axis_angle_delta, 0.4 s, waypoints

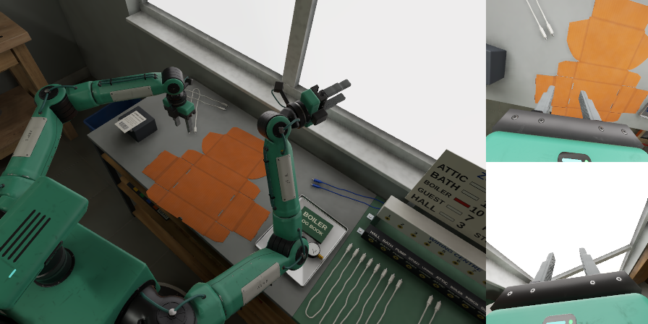R 741 -359 1345, 81 -56 19, -25 -3 97, 50. L 681 152 995, 0 -7 -100, -8 -99 7, 50. Base. Camera 46 -413 1888, 54 26 -80, 47 -88 4

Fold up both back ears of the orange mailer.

right position: 5.7 12.6 -14.6; rotation: -0.12 0.82 0.56 20.8
left position: 0.0 0.0 0.0
base: 0.0 0.0 0.0
